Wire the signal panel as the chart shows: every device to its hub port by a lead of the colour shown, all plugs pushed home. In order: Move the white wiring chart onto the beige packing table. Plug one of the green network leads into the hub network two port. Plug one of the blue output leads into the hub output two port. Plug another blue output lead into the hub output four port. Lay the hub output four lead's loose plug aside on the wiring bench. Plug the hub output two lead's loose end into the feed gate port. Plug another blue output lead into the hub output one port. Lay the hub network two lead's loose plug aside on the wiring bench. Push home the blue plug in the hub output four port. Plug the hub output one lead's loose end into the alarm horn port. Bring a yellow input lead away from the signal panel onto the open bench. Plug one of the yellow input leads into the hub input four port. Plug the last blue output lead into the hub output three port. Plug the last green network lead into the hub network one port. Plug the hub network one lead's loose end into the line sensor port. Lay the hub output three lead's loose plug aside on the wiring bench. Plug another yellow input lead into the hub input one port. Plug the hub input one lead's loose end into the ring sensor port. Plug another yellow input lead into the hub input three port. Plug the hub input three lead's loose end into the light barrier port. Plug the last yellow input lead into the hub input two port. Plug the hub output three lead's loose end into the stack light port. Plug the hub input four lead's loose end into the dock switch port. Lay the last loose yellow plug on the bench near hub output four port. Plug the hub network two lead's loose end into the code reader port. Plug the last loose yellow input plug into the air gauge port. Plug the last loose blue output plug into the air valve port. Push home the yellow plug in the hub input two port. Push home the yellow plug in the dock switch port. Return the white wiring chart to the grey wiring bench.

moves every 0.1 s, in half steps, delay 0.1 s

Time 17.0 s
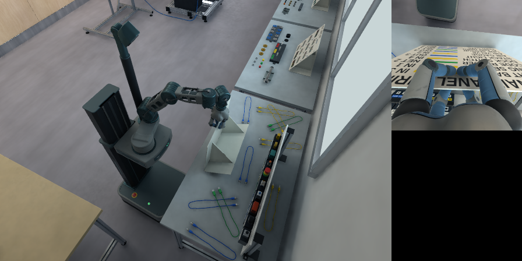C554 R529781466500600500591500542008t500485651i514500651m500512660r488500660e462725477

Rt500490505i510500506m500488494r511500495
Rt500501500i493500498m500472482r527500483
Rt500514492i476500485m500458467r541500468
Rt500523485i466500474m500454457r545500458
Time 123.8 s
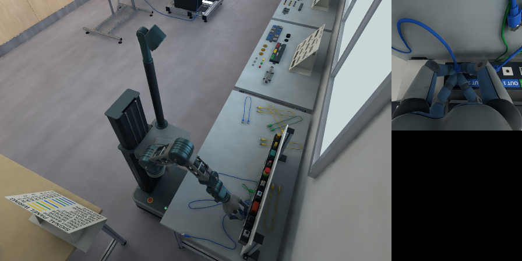C554 R559828345563570465577450539004t500485655i520500657m500508651r493500652e479726386

R510496492
R505498496
R499500498
R496500501
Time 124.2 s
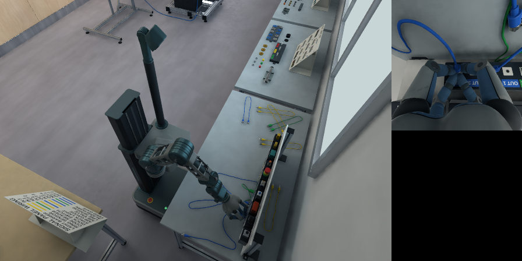C554 R559828345563569465577450540005t500486655i520500657m500509651r493500651e479726386

R494500502
R495500504
hold
hold
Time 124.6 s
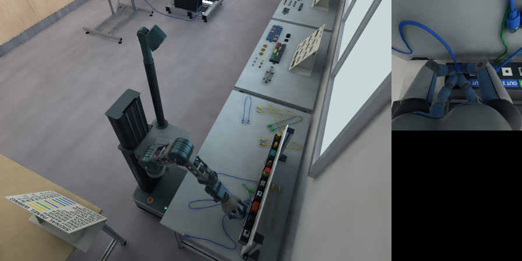C554 R558828345563569465577449539005t500486655i520500657m500509651r493500651e478725386

hold
R473498509e479494507
R444498521499498498500e458486512
R418494527496496493500e439484514
R408496526494496489500e439486512
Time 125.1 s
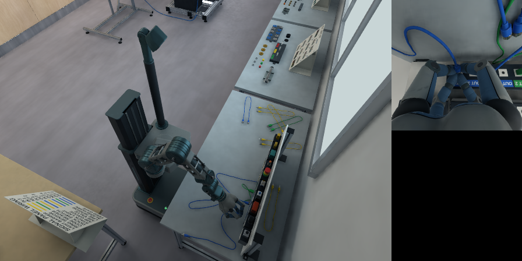C554 R553828348564568465576449540005t500486654i520500657m500509651r493500651e474724388

R407510518496494487500e451496493
R422528511496492487500e468516473
R450538502497496491500e490528470
R477538499498498494500
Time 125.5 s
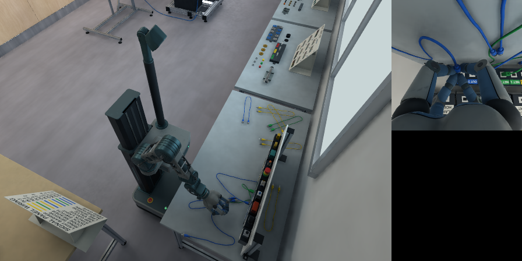C554 R534830352571561465570444545005t500486654i520500657m500509651r493500651e463723387

R496526499
hold
hold
hold
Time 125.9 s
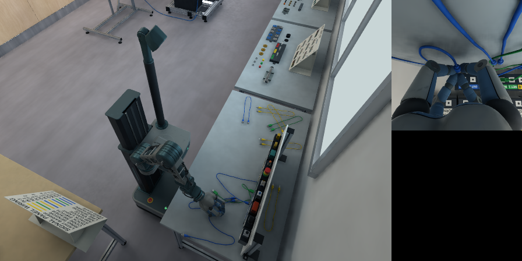C554 R531835352573559465568443546005t500486654i520500657m500509652r493500651e465728384

hold
hold
R500512500
R500522500
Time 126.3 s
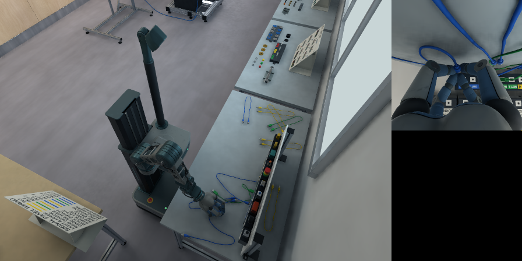C554 R531835352573559465568443546005t500486654i520500657m500509652r493500651e465728384

R500524500
R500518500
hold
R500504500
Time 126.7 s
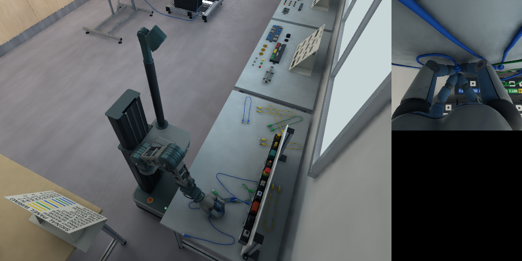C554 R531839352573559465568443546005t500486654i520500657m500509652r493500651e468731382

hold
hold
Rt500519488i465500476m500477483r523500482
Rt500507497i487500494m500492495r508500495
Rt500499500i501500500m500501500r499500500
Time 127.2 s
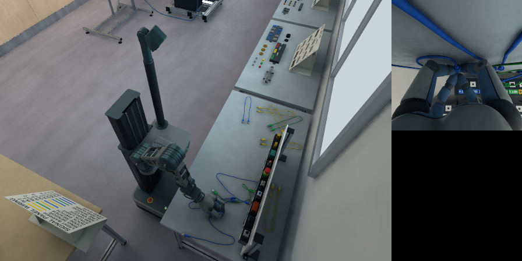C554 R531840352573559465568443546005t500485655i521500658m500510652r493500652e468732382

Rt500497500i503500500m500503500r497500500
Rt500496500i504500500m500504500r496500500
Rt500498499m500502499
Rt500499499i504500500
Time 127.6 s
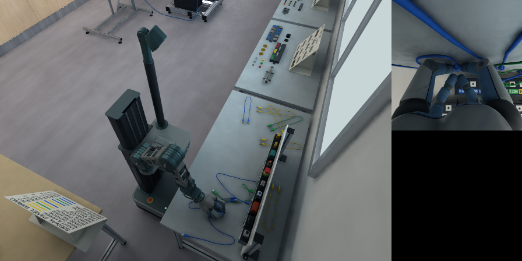C554 R531840352573559465568443546015t500480656i523500657m500514652r489500652e468731382

Ri505500501
Ri505500501
R500500500i506500501
R500498500
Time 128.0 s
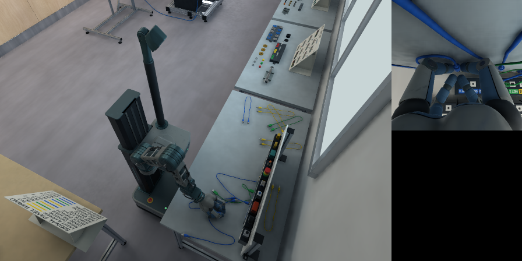C554 R531840352573559465568443546016t500480655i523500656m500514652r488500652e468731382

R502496499i506500502
R502496499
R502496499
R502494499
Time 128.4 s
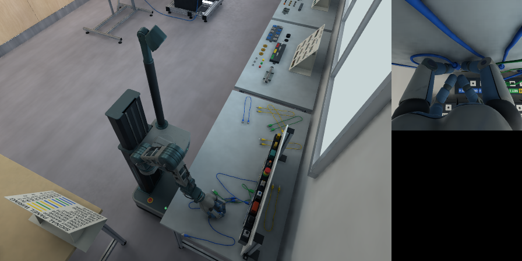C554 R532839351573559465568443546016t500480655i528500658m500514652r488500652e468731382

R502484499
R500472500t500499501i498500500m500503502r495500502
R493466504t500497502i497500499m500507504r491500503
R487464506t500496502m500509504r490500504
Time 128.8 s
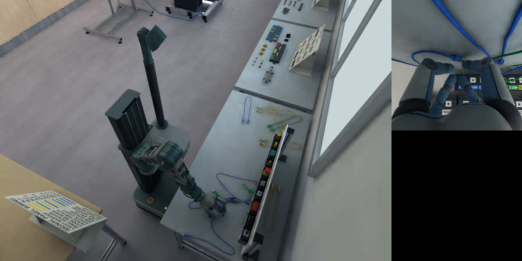C554 R532835352573559465568443546018t500479655i529500658m500516653r486500653e466728383

R489476506t500496502m500508504r491500504
Ri499500500
Rm500503502
Rt500499500m500502501r498500501
